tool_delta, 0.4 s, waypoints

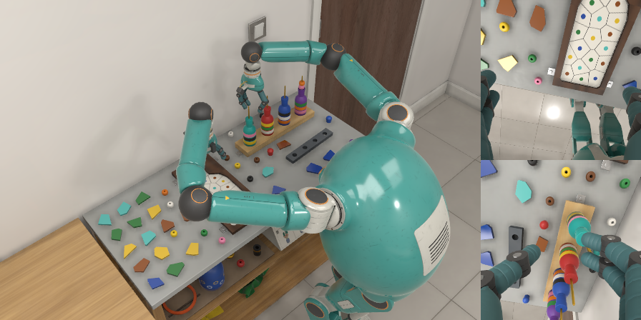R -2 1181 1432, 0 100 -1, -82 0 57, 42, tips 0 -30 146, 12 29 146, -12 29 146. L -156 1182 1121, 0 100 0, 65 0 76, 126, tips 0 75 145, 12 -74 147, -12 -74 147. Base. Camera 1434, -3 71 70, 100 4 0

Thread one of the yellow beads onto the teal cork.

R585511531500500525501t500500500i500500500m500500500 L500500500
